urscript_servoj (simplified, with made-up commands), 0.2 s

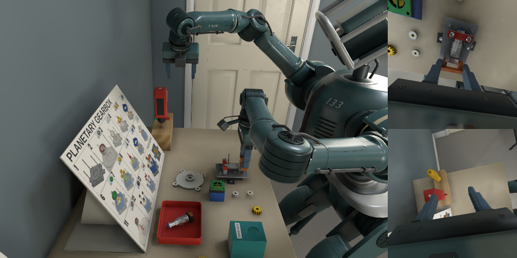R joints 132 8 -128 58 -64 111 -55, 526 -198 285, -5 -50 -87, -100 8 1, 70. L joints 97 16 -90 114 -83 89 -88, 330 -2 63, 0 0 -100, -10 -99 0, 45. Torso joints 313. Base. Camera 577 743 576, -9 -88 -47, -100 9 3
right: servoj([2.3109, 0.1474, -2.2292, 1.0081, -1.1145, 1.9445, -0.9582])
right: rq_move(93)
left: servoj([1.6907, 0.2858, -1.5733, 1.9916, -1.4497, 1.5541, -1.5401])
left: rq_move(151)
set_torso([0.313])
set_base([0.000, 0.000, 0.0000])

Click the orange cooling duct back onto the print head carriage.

left: servoj([1.6736, 0.2860, -1.5912, 1.9982, -1.4747, 1.5387, -1.5351])
left: rq_move(173)
